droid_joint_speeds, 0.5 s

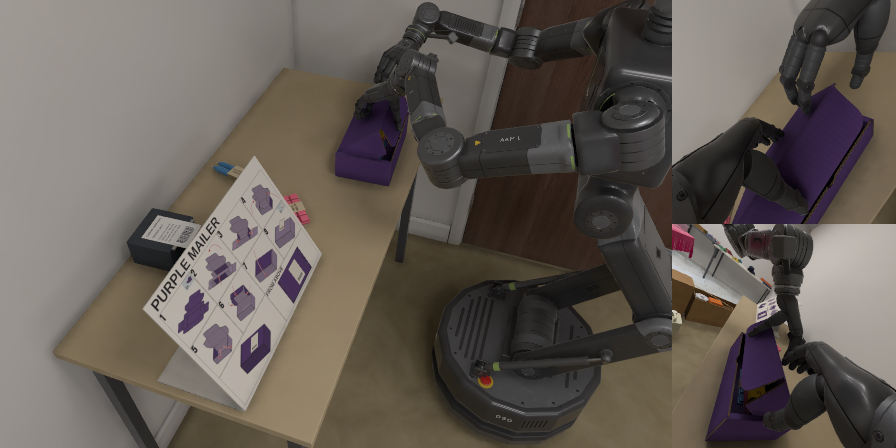R joints 45 36 -27 70 101 -76 -68, 546 -202 940, 10 40 -91, 23 88 41, 76, tips 15 1 125, 21 92 126, 5 92 125, -13 93 121, -27 94 108. L joints 68 7 -74 78 38 -74 51, 545 -76 918, -3 1 -100, -95 32 3, 96, tips 15 10 124, 21 -102 125, 4 -102 126, -12 -102 122, -28 -101 104. Torso joints 328. Base. Camera 226 1121 1769, 24 -66 -71, -93 -36 1

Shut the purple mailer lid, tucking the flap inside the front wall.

[-0.08, 0.05, -0.01, 0.13, -0.07, 0.07, 0.08, 0.21, 0.000, 0.000, 0.000, -0.002, 0.000, 0.000, 0.000, 0.000, 0.000, 0.000, 0.000, 0.000, 0.000, 0.000, 0.000, -0.10, 0.07, -0.05, 0.09, -0.23, 0.19, 0.09, 0.16, 0.000, -0.011, 0.002, 0.001, 0.003, 0.001, 0.000, 0.003, 0.000, 0.000, 0.010, 0.000, 0.002, 0.005, 0.003, 0.000, 0.000, 0.000, 0.000]
